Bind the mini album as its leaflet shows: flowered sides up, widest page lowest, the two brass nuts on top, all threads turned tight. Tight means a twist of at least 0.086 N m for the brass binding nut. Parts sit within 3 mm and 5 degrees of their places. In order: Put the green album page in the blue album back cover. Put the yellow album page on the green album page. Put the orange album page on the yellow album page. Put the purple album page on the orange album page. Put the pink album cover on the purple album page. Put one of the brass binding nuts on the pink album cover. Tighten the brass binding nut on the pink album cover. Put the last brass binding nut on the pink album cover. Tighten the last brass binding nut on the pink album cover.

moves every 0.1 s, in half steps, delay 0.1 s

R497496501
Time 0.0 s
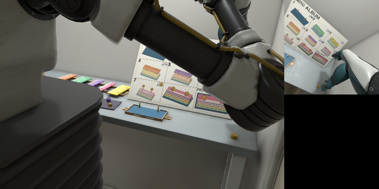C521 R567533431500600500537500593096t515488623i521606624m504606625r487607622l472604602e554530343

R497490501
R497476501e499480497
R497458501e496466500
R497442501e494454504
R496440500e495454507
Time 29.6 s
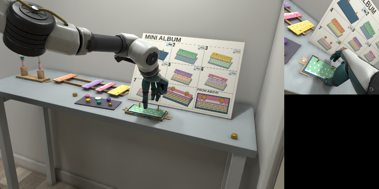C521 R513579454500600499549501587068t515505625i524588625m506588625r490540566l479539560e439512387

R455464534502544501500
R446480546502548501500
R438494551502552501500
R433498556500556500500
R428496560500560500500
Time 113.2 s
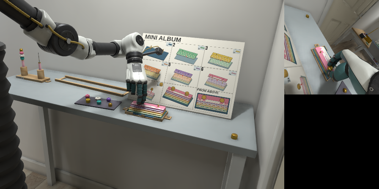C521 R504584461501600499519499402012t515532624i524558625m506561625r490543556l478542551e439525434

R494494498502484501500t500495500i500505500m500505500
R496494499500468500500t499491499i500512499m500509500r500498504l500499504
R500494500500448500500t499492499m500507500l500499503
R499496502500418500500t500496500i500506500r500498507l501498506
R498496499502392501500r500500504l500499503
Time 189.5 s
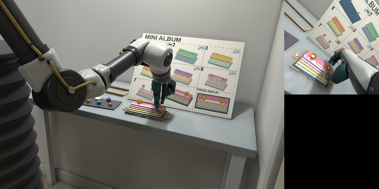C521 R522583454501600499520501598032t515523624i524570625m507570625r490540566l479539560e460545378

R499494502501386503500
R497494501499388502500
R497494501499402502500
R496494500499418502500
R496496499499428502500
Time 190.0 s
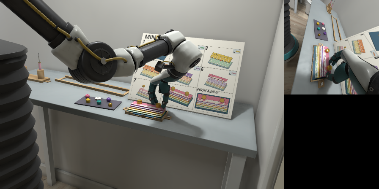C521 R522584454501600500433501574032t515523624i524570625m507570625r490540566l479539560e475531395

R494496500499442502500
R496494500499466502500
hold
hold
R494496498
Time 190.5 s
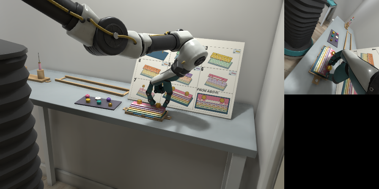C521 R522584454500600500409500542032t515523624i524570625m507570625r490540566l479539560e479519409

hold
hold
R496498499501502498500t500505500i500495500m500495500
R496498499501504498500
R497498497500504500500t500505500i500495500m500495500
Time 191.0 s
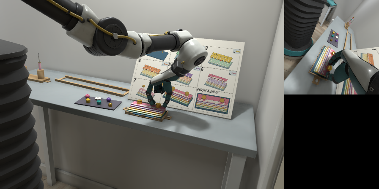C521 R522584454500600500410500543030t515524624i524570625m507570625r490540566l479539560e479520409

R496496499500504500500t500505500i500495500m500495500
R496496499500506500500t500504500i500495500m500495500
R496496500500506500500t500504500i500495500m500495500
R496496499500506500500t500504500i500495500m500494500
R496496499500508500500t499500500i500494500m500499500
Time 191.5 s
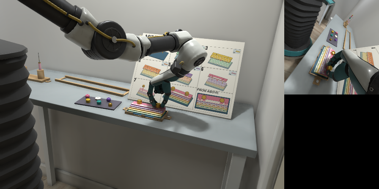C521 R522584454500600500411500547016t515531625i524562626m507562626r490540566l479539560e478521407

R496496499500514500500t500504499i500498499m499498499
R498498499500522500500t501509497i499497498m499497497r500500498l500500498
R499498497501536498500t501512496m499495497r500500497l501500497
R498498499501552498500t501509498m500497499
R496498499500574500500i499496499m500496499r500500497l501501497
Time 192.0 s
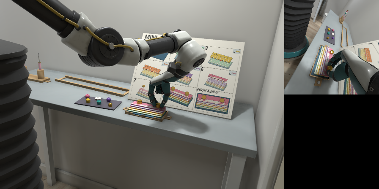C521 R522584454500600500420500560012t515533624i524560625m506560625r490540564l479539558e477526402

R496498500502590501500t501508498i499495499m500495499r500500497
R496498500502598501500t501509497i499494498m500494498l500500498
R496498500502600501500t502511497i499494498r500500497l500500498
R496498500500600500500l500500498
R496498500501600498500r500501497l500501498
